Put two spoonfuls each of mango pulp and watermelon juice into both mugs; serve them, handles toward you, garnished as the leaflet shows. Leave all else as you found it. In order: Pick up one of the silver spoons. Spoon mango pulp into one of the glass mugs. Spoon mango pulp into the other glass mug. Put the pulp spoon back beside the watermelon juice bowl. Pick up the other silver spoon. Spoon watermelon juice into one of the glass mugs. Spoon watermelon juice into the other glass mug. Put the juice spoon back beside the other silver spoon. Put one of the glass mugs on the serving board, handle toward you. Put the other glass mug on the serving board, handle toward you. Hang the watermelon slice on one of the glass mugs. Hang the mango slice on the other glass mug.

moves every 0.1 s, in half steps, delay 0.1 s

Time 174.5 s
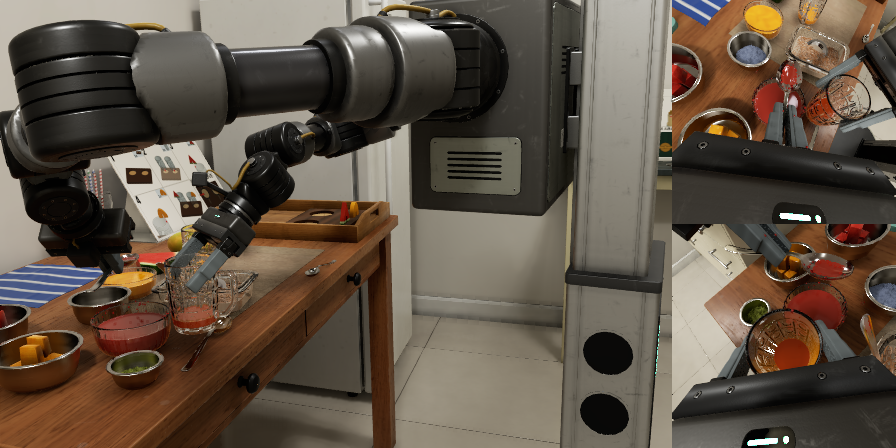C513 R434574484438564456442500582081e500525575 L412564476500570571600500501006e450499377

hold
L504498501501500504500
L510496500502500509500
L523490497
L539484493
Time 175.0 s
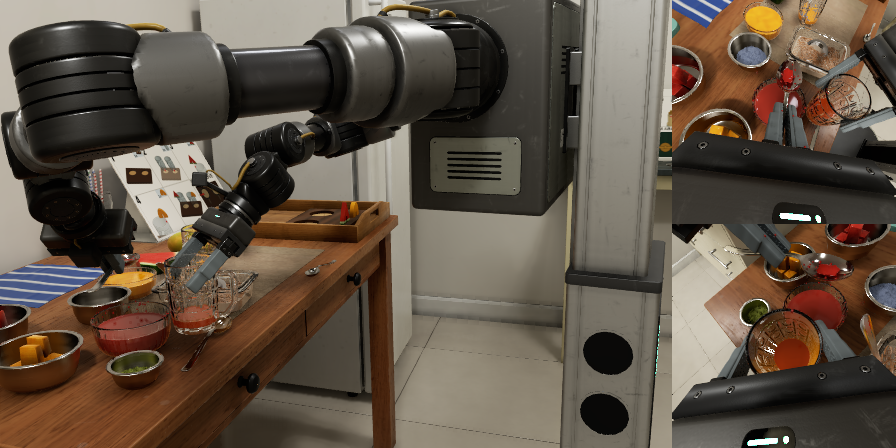C513 R434574484438564456442500582081e500525575 L413564476498570572600502501006e450499376

L558480489499500496500
L573480488498500491500
L579484488498500489500
L579492488498502491500
L569496487499502494500
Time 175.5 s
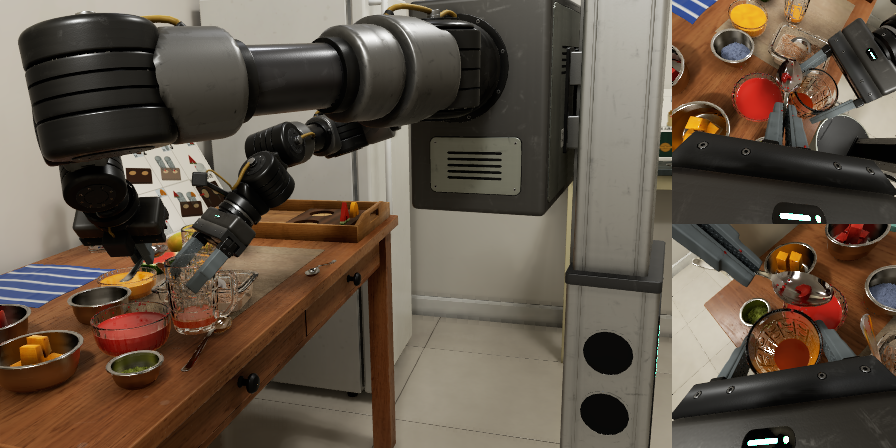C513 R434574484438564456442500582081e500525575 L427560473500570571600499501006e456498369

L554500490
L534500494500500500500
L517500498
L508496500492496492500
L508492502480492479500
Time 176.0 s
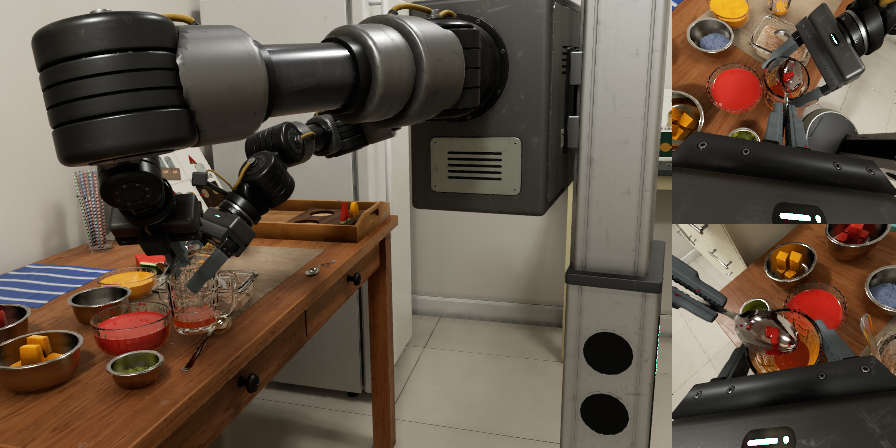C513 R434574484438564456442500582081e500525575 L438560471501571571600497501006e460498365

L507486504472488469500e459470546
L507486506467488464500
L505486505468486462500
L504488507468486462500
L503486507468486462500
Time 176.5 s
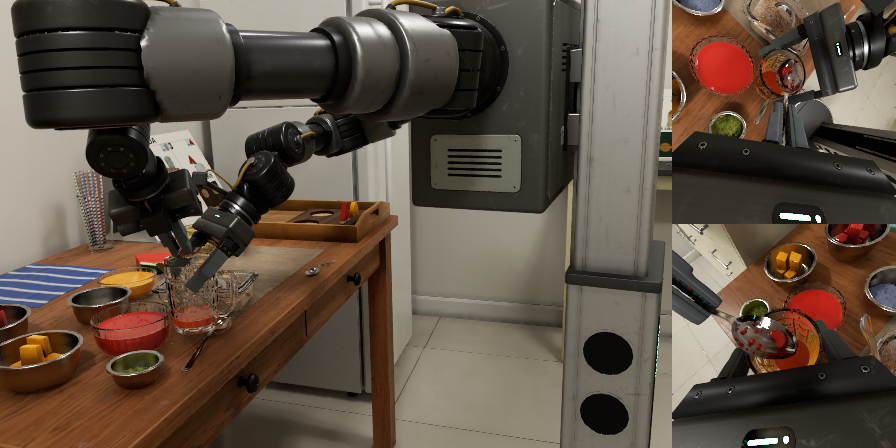C513 R434574484438564456442500582081e500525575 L440557472515582555596474513006e451493375

L503486507468488462500
L502486509468488462500
L502486511468486462500e465472580
L500488510469488464500e468476575
L498490508474490469500e476474566
